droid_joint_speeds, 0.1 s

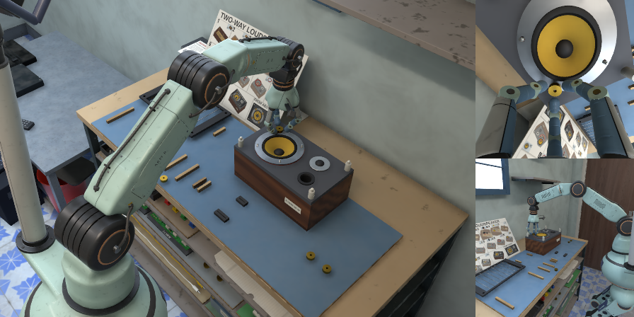R joints -8 46 59 -1 68 -111, 627 91 159, 0 0 -100, -49 87 0, 28, tips 0 -22 146, 19 11 146, -19 11 146. Torso joints 288. Base. Camera -233 -644 1115, 49 52 -70, 73 -68 0

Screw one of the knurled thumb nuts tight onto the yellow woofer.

[-0.01, 0.03, 0.00, 0.00, -0.03, -2.17, 0.84, 0.000, 0.041, 0.000, -0.036, -0.025, 0.000, 0.041, -0.021, 0.000, 0.000, 0.000, 0.000, 0.00]
